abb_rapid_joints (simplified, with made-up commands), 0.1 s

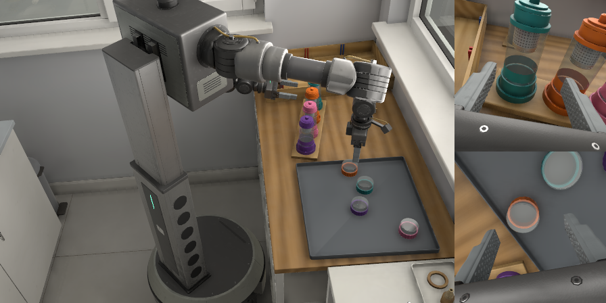R joints 87 67 -123 103 -55 -8 3, 400 -491 128, 0 1 -100, -86 -51 0, 76. L joints 11 3 -32 75 -21 0 6, 547 -65 102, 62 -76 -17, -78 -63 0, 76. Torso joints 909. Base. Camera -691 -1180 1305, 45 59 -68, 74 -67 -9
T_ROB_R: MoveAbsJ [87.5,66.9,-123.4,102.7,-54.8,-7.7,2.7], v10, fine, tool0;
T_ROB_R: g_MoveTo 75.6;
T_ROB_L: MoveAbsJ [11.4,3.1,-32.1,74.8,-20.7,0.1,5.8], v10, fine, tool0;
T_ROB_L: g_MoveTo 76.0;
Set_torso [909.0];
Set_base [0.0,0.0,0.0];

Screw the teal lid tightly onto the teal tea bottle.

T_ROB_R: MoveAbsJ [85.4,69.0,-122.7,101.1,-53.3,-8.0,-7.0], v150, fine, tool0;
T_ROB_L: MoveAbsJ [11.9,-0.8,-31.9,71.8,-16.0,-0.2,3.2], v200, fine, tool0;
Set_torso [907.7];
Set_base [-0.1,0.0,0.0];
